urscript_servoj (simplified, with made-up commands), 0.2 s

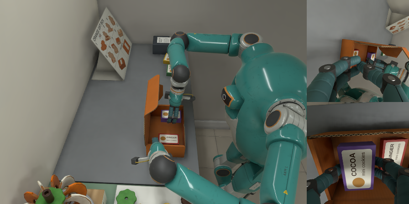R joints 94 36 -67 112 81 -95 4, 397 -4 84, 11 0 -99, 0 100 0, 52, tips 0 -35 145, 12 34 147, -12 34 147. L joints 43 80 -14 100 -54 75 -56, 461 266 184, 12 -76 -64, 10 -63 77, 0, tips 0 6 145, 12 -3 146, -12 -3 146. Torso joints 461. Base. Camera 442 827 920, 3 -74 -67, -100 -5 0
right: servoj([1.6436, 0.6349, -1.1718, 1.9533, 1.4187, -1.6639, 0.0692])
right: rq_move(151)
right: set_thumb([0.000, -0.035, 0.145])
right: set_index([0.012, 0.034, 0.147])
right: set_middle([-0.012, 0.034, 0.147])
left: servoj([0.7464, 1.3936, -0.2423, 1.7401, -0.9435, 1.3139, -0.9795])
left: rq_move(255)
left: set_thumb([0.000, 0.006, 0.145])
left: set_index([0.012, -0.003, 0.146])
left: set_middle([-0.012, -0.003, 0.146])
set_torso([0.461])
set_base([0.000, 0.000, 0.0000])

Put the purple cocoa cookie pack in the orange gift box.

right: servoj([1.5683, 0.6072, -1.2359, 1.9114, 1.3089, -1.5960, 0.0428])
right: rq_move(181)
right: set_thumb([0.000, -0.024, 0.143])
right: set_index([0.012, 0.025, 0.146])
right: set_middle([-0.012, 0.025, 0.146])
left: servoj([0.7452, 1.3938, -0.2410, 1.7401, -0.9423, 1.3137, -0.9801])
left: set_thumb([0.000, 0.005, 0.144])
left: set_index([0.012, -0.001, 0.146])
left: set_middle([-0.012, -0.001, 0.146])
set_base([0.000, 0.000, 0.0001])
